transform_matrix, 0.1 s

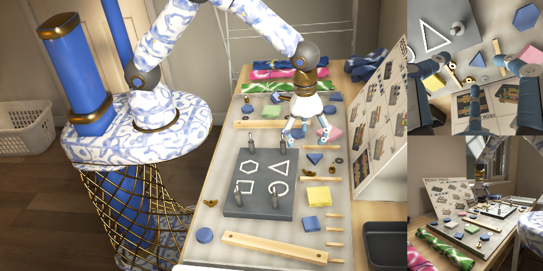R 545 -77 97, -1 -1 -100, 79 61 -1, 73, tips 0 -51 147, 36 21 147, -36 21 147. Base. Camera 604 -1027 830, -29 76 -58, 96 23 -18
matrix: -0.615 0.789 -0.014 0.545 0.789 0.615 -0.006 -0.077 0.004 -0.014 -1.000 0.097; gripper: 0.073; thumb: 0.000 -0.051 0.147; index: 0.036 0.021 0.147; middle: -0.036 0.021 0.147
base: 0.000 0.000 0.000

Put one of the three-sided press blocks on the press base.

matrix: -0.544 0.839 0.003 0.564 0.839 0.544 -0.006 -0.077 -0.007 -0.001 -1.000 0.068; gripper: 0.058; thumb: 0.000 -0.041 0.147; index: 0.031 0.018 0.147; middle: -0.031 0.018 0.147
